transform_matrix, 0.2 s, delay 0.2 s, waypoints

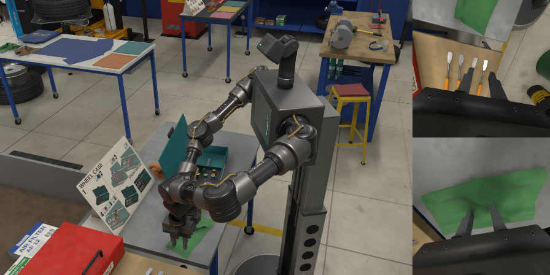R 453 82 863, 0 0 -100, -64 -77 0, 36. L 517 287 1012, 0 0 -100, -88 47 0, 34. Base. Camera 557 1325 2168, -12 -83 -54, -99 15 -2
right matrix: 0.769 -0.639 0.001 0.453 -0.639 -0.769 -0.001 0.082 0.002 0.000 -1.000 0.863; gripper: 0.036
left matrix: -0.468 -0.884 0.000 0.517 -0.884 0.468 0.005 0.287 -0.004 0.002 -1.000 1.012; gripper: 0.034
base: 0.000 0.000 0.000

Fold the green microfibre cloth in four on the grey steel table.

right matrix: 0.773 -0.635 -0.003 0.453 -0.635 -0.773 -0.001 0.082 -0.002 0.002 -1.000 0.862
left matrix: -0.472 -0.881 0.000 0.517 -0.881 0.472 0.000 0.286 0.000 0.000 -1.000 1.013
base: 0.000 0.000 -0.001
